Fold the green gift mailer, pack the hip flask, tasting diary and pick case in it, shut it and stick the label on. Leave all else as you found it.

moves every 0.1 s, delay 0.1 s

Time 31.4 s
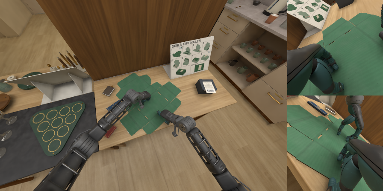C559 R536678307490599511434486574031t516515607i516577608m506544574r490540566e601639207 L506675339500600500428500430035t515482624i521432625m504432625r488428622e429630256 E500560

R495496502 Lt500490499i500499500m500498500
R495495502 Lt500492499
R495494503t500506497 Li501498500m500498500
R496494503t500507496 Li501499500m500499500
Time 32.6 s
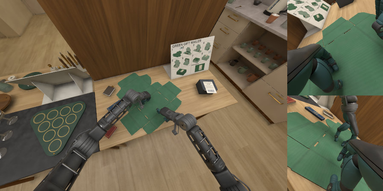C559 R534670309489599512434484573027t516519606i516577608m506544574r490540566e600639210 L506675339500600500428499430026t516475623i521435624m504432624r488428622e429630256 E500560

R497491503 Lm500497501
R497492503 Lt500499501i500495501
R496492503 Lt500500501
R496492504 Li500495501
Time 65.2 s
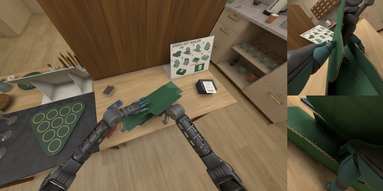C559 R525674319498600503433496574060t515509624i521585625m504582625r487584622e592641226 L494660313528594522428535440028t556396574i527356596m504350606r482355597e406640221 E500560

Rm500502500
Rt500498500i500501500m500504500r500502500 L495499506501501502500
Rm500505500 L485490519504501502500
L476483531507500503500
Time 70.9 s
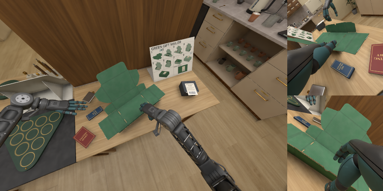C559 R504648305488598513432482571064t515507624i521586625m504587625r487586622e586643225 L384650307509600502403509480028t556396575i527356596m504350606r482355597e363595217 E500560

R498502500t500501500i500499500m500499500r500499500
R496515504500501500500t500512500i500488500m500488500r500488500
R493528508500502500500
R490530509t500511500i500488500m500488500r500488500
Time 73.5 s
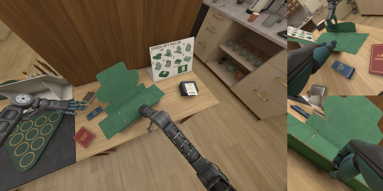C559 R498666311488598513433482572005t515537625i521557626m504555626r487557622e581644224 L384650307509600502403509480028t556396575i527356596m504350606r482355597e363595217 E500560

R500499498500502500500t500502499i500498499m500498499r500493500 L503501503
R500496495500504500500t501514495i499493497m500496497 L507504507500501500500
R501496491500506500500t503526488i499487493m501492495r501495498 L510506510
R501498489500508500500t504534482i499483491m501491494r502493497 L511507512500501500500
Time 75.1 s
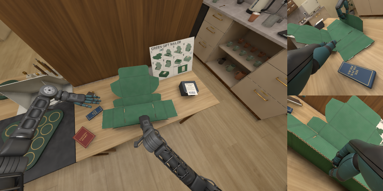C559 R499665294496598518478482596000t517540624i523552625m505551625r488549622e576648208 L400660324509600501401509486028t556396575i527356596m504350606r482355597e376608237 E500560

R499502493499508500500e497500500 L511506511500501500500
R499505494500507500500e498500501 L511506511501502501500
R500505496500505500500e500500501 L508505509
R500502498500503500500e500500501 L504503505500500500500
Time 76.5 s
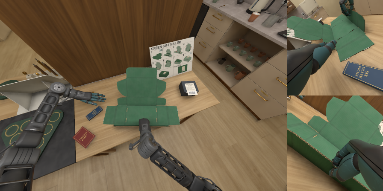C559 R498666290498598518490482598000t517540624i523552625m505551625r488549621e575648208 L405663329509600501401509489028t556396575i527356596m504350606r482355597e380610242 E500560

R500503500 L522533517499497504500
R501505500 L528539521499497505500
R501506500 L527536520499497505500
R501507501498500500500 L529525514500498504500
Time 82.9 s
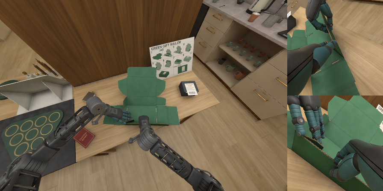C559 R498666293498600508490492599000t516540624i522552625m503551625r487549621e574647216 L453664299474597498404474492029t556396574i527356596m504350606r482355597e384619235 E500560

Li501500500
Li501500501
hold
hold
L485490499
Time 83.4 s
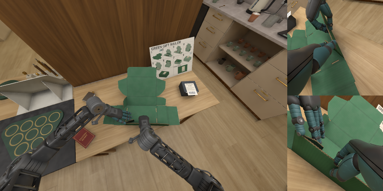C559 R498666293498600508490492599000t516540624i522552625m503551625r487549621e574647216 L453664299474597498404474492029t556396574i527356596m504350606r482355597e384619235 E500560

L470480499i501501501
R502510499 L459481499
L456488498
L453494497500500499500i500500499
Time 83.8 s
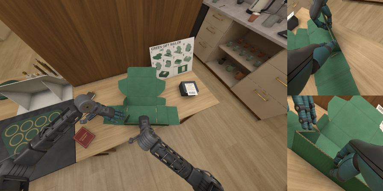C559 R498666293498600508490492599000t516540624i522552625m503551625r487549621e574647216 L438657299475597498404474492028t556396574i528357597m504350606r483355597e374610229 E500560

L452501497500500497500i499500499
L453513498500500492500
R502509499 L454522500501500488500
R502503500 L455527500501500487500
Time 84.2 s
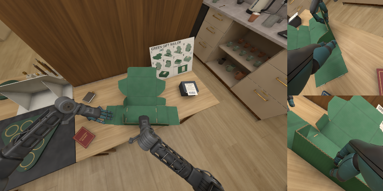C559 R498666293498600508490492599000t516540624i522552625m503551625r487549621e574647216 L420660298483599498402483493028t556396574i527357597m504350606r483355597e368603221 E500560

R501495501 L455527499501500487500
R501488502e502497513 L456527499501500487500
R499483503e505495520 L458528500502500487500
R499483504e502496517 L467527500501500489500
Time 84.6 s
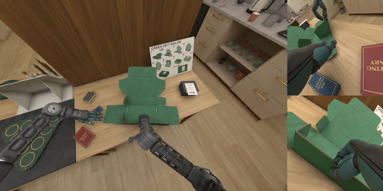C559 R498662294498600507490493599000t516540624i522553625m503551625r487549621e575646221 L399673298507600501401507492028t556396574i527357596m504350606r483355597e367604214 E500560

R499484503 L478525500501500493500
R499490501 L492523500500500497500
L504520499
L516512500
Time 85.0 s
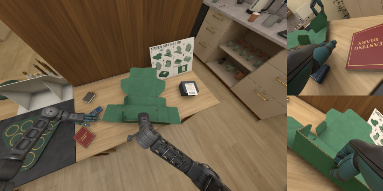C559 R497657295498600507490493599000t516540624i522553625m503551625r487549621e574646224 L394682298514599501401514492028t556396574i527357596m504350606r483355597e370609216 E500560

L525505500
L529501500
L528500499
L517500499r500499499
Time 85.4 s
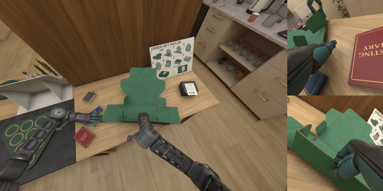C559 R497657295498600507490493599000t516540624i522553625m503551625r487549621e574646224 L405684298513599501401513492028t556396574i527357596m504350606r483355598e372612216 E500560

L506500500
Lr500501500
Lr500503502
Lr500501501
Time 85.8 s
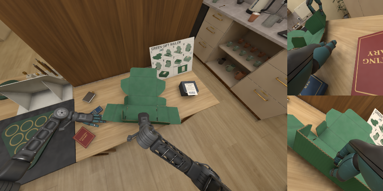C559 R498657295498600507491493599000t516540624i522553625m503551625r487549621e574646224 L408684298513599501401514492028t556396574i527357596m504350606r483356598e372612215 E500560

Lr500499499
L500500501r500498498
Lr500499499
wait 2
R500509499 L499500500
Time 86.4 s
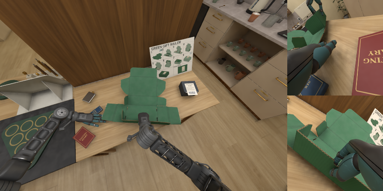C559 R497657295498600507491493599000t516540624i522553625m503551625r487549621e574646224 L408684298514599501401514492028t556396574i527357596m504350606r483355597e372612215 E500560

R500518498 L497499500
R500521497 L497497500
R500519497 L499493500
R501517498 L502484503500500501500
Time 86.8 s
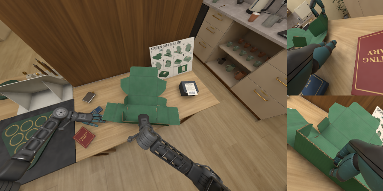C559 R497663294498600507490493599000t516540624i522553625m503551625r487549621e575646221 L407684298514599501401514492028t556396574i527357596m504350606r483355598e372612215 E500560

R501514498 L505475505500500503500
R501511498 L507471507500500504500
L510470506500500503500i499501501
L513469503500500503500i499501502e492485503
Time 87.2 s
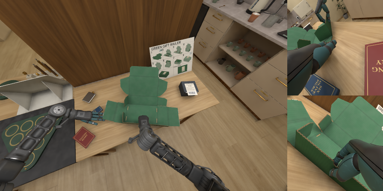C559 R497667294498600508491492599000t517540624i522553625m503550624r487548620e576646219 L409673300509600501401509492028t556396574i528357597m504350606r483355598e369607216 E500560

L516470500500500503500
L518472500500500502500i498500500
L521473500499500502500i498498498m500496495
L524475500499500502500i498497497m500495494
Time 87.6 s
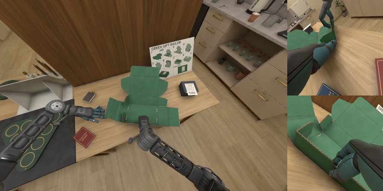C559 R497667293498600508491492599000t517540624i522552625m503550624r487547620e576646219 L415662300505600501400505493027t556396574i528359599m504351607r483355598e367602217 E500560

L526478499500500502500i500498498m500495493
L528482499500499502500m500495493
L530484499499499502500m500495493
L532487500499500503500m499495492
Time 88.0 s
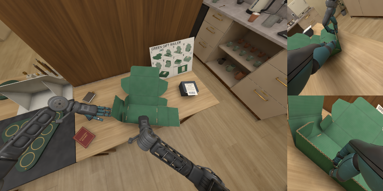C559 R497667293498600508491492599000t517540624i522552625m503550624r487547620e576646219 L425652300500600500400500492029t556396574i526356597m505349606r483355597e367602220 E500560

L530490500m499496492
L519494499500500501500m499496492
L506498499
Lm500496493
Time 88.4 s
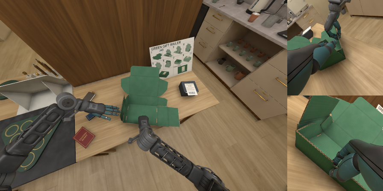C559 R497667293498600508490492599000t517539624i522552625m503550624r487547620e576646219 L437648300497600500400497492030t556396574i526356596m504347601r483355597e370605225 E500560

Lm500498498
Li500501501m500501504
Lt510507504i500505506m501504507r500502502
Lt522532520i499513514m501515515r500520515
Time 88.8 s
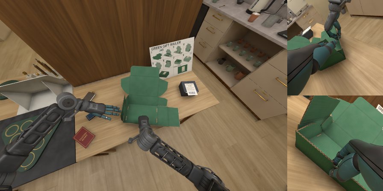C559 R497667293498600508491492599000t517539624i522552625m503550624r487547620e576646219 L437648300497600500400497492031t556397575i526357597m504345599r483355597e370605225 E500560

Lt514562538i498528522m502523517r504571519
Lt480585544i498530520m502537518r507597485
Lt442586530i499519512m501534513r507578455
Lt450555512i500509504r504533455
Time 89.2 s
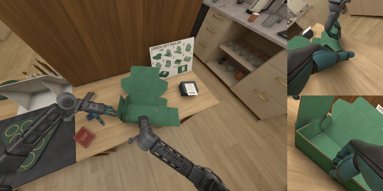C559 R497667293498600508491492599000t517539624i522552625m503550624r487547620e576646219 L437648300497600500400497492061t572454612i524385620m506372619r486427615e370605225 E500560

Lt467529499i500503501m500512502
Lt488511497m501506501r500501493
Lt493505498r500500495
Lr500499496
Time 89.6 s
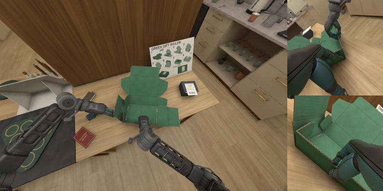C559 R497667293498600508491492599000t517539624i522552625m503550624r487547620e576646219 L437648300497600500400497492096t517512623i524394624m506397626r490461569e370605225 E500560

Lm500499500
hold
Lm500498499
Lm500497499
Lm500497499
Lm500497499
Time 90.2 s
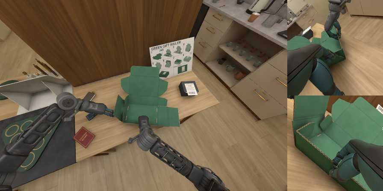C559 R497667293498600508491492599000t517539624i522552625m503550624r487547620e576646219 L437648300497600500400497492096t515513623i524394624m507395625r490460566e370605225 E500560

hold
hold
hold
Lm499499500
hold
hold
hold
hold
hold
hold
Lm501500500
Lm501500501
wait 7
Lm500500499
hold
hold
L502500501500501499500t500498501i500502501m500501500
R501509501 L508501507500502493500t500482502i500516501m500512500
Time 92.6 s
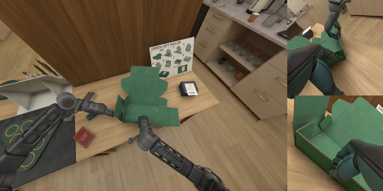C559 R497667293498600508491492599000t517539624i522552625m503550624r487547620e576646219 L437648300497600500400497492096t515513623i524394624m507394625r490460566e370605225 E500560

R501509503 L514502514500504486500i500515501m500512500
R502509504 L517502517500505482500i500511500m500512500
R502509505 L518502518501505482500t500491500i500510500m500512500
L518502518501504482500t500488500i500512500m500512500
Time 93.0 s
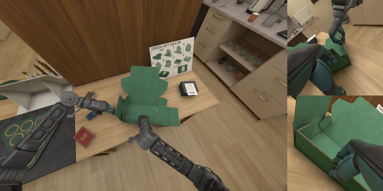C559 R497666294498600508490492599000t517539624i522552625m503549624r487547620e576646220 L443648305515599499401515497072t515495625i524409625m507407625r490460566e375611228 E500560

L518502517500504483500t500487500i500511500m500512500
L517501512500503488500t500490500i500512500m500512500
L516500507501502493500t500491500i500510500m500512500
L515500502500501496500t500498500i500506500m500505500
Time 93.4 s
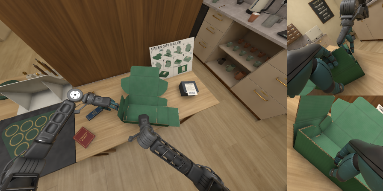C559 R497666295498600508490492599000t517540624i522552625m503550624r487548620e576646220 L452648313539592498408539504041t515481625i524426626m507425625r490460566e384620234 E500560

L516499499t500497500i500503500m500503500
L516498498500500500500t500498499i500503499
L516498498t501491498i499505499m500504499r500500498
L515501498t500498500i499500500m500499500r500501500
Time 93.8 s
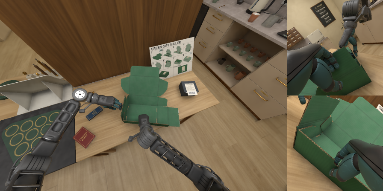C559 R497666295498600508490492599000t517540624i522552625m503550624r487548620e576646220 L458648313541591498409541504032t515478625i524431625m507431625r490460566e386621235 E500560

L515504498i500498501
L515508499m500497501r500500501
L513511499m500497501
L509513499
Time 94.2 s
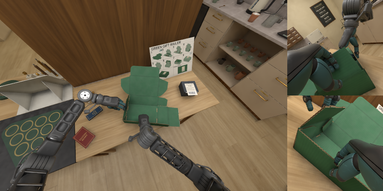C559 R497666295498600508491492599000t517540624i522552625m503550624r487548620e576646220 L465649312541591498409541504029t515475625i523431626m507432625r490460566e389623236 E500560

L506515498
L502516498m500501500
L499515498
L498511499i500501499
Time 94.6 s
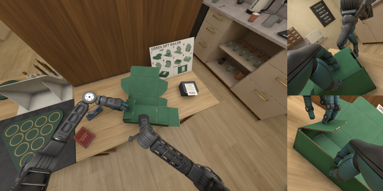C559 R497666295498600508490492599000t517540624i522552625m503550624r487548620e576646220 L467655312541591498409541504031t515476625i524428626m507430625r490460566e391625236 E500560

Li500503499
Li500505499
Li500506499
R501509499t502525489i498487494m501495497
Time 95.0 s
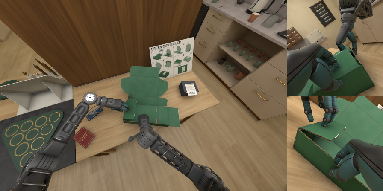C559 R497666295498600508490492599000t517540624i522552625m503550624r487548620e576646220 L467656312542591498409542504031t515476625i524428625m507431625r490460566e391626236 E500560

R500504499t500509497i499495498m501498499r500499500 Li499506499
R499500499t500499500i500501500m500501500r500501500 Li499505499
R499499500t500497500i500503500m500503500r500503500 Li499505499
R499496500t500496500i500505500m499505500r499507501 Li499505499
R501484499t499484500i501516500m500516500r499516501 Li500504500
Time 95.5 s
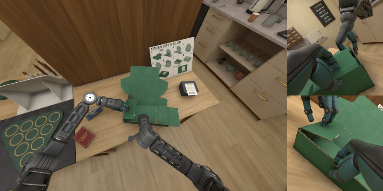C559 R497666295498600507490493599001t517537624i522554625m503551625r487549620e575646221 L467656312542591498409542504030t515476625i524431625m506431625r490460566e391626236 E500560

R503472499t499471499i499522500m500526500r499527501e498499510 Li500502500
R504467501t499475500i499524500m501522501r500528500 L499504498
R505467505t499486500i499516500m501516501r501519500 Li500500501m499501500
R505469520501502500500t499497500m501509500r502509500
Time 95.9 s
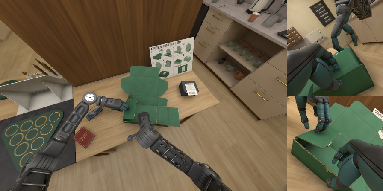C559 R499654296498600507491493599054t516510624i521580625m503577625r486579622e573645226 L467655312541591498409542504029t515476625i523433625m506430625r490460566e391625236 E500560

R506471537503503500500e495489536 Li500499501
R506472545504503500500e506480550 Li501499500
R508472546504503499500e510475552 Lm501500500
R507472545503503499500e508472548 Li501499500
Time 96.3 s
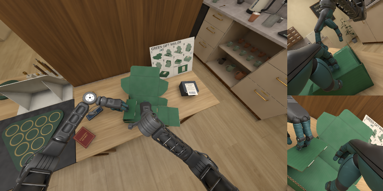C559 R501641312499599512494488599060t515509624i521584625m504584625r488584622e574638244 L467656312541591498409541504029t515476625i523433625m506431625r490460566e391626236 E500560

R506472545503504500500e504473540
R506472545504504500500e504471537
R506473544504503500500e501473532 Li500498500
R507473545504503500500e501472530
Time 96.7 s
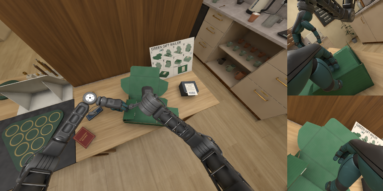C559 R503630329500599516499484599060t515509624i521584625m504584625r488584622e575629258 L467656312541591498409541504029t515476625i524432625m507431625r490460566e391626236 E500560

R506472545504503500500e501470529
R507471545504503500500e496471525 Li500498501
R507472545504503500500e491475521
R507473545504503500500e488476519
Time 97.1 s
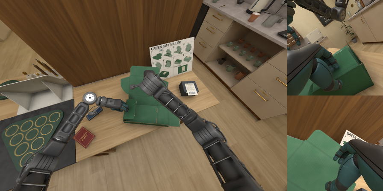C559 R506616352501598522504478598060t515509624i521584625m504584625r488584622e573613272 L467656312541591498409541504030t515476625i524431625m507431625r490460566e391626236 E500560

R506476544504503500500e487476517 Li501498501
R505495543503502500500
R505518542
R505532539
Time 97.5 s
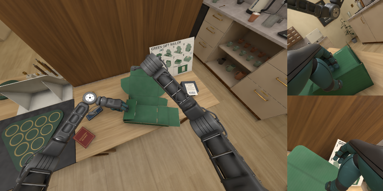C559 R508609369502597525507475596060t515509624i521584625m504584625r488584622e568606277 L467656312541591498409541504030t515476625i524431626m507431625r490460566e391626236 E500560

R504534532
R501533509
R499529484
R499520472
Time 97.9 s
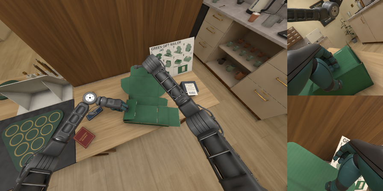C559 R509623380502597526508474596060t515509624i521584625m504584625r488584622e565608276 L467656312541591498409541504030t515476625i524430626m507431625r490460566e391626236 E500560

R498508472 Li500499500
R497496475e511509493
R497489476i499500500e510504496
R499487477i499499500 Li499500500
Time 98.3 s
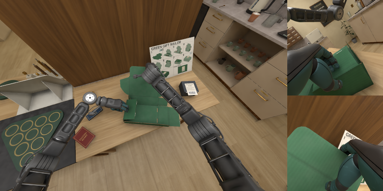C559 R508625369502596526508473596061t515509624i521585625m504584625r488584622e570613273 L467656312541591498409541504030t515476625i524430626m507431625r490460566e391626236 E500560

R498487476
R498487477
R498486477 Li500501500
R498485477 Li500501499
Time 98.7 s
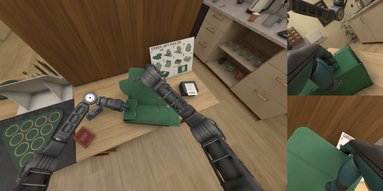C559 R507620360502596526508474596061t515509624i520585625m504584625r488584622e572615272 L467656312541591498409541504030t515476625i523430626m507431625r490460566e391626236 E500560

R498485477
R498487477
R498490476 Li500501500
R498492475
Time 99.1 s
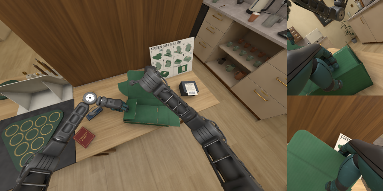C559 R506613350502596526508474596060t515509624i520584625m504584625r488584622e573616271 L467656312541591498409541504030t515476625i524430625m507431625r490460566e391626236 E500560

R498493474e504502498
R498494473 Li500502500
R498494473
R497496473i501500500
